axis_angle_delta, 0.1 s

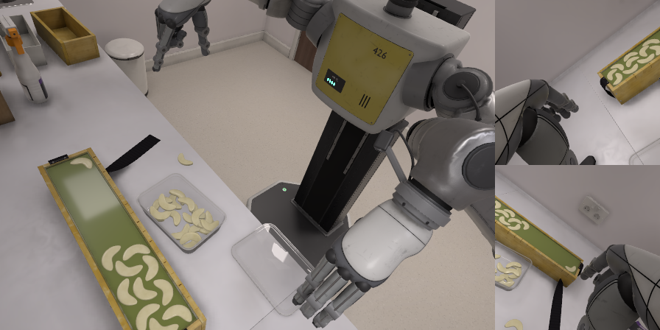R 533 -178 273, 0 0 -100, 100 0 0, 74, tips 9 -10 133, 17 112 134, 7 47 81, -11 44 72. L 595 318 208, 0 0 -100, -100 0 0, 104, tips 9 10 133, 25 -112 135, 7 -113 135, -11 -113 131. Camera 856 344 632, -51 -45 -74, -76 63 14

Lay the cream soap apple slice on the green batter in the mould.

right position: 0.0 0.1 -0.4; rotation: -0.05 0.13 0.99 0.2; gripper: 7.2; thumb: 0.0 0.2 0.1; index: -0.1 -0.3 0.1; middle: 0.0 0.0 0.0; ring: 0.0 0.0 0.0
left position: 0.0 0.0 0.0
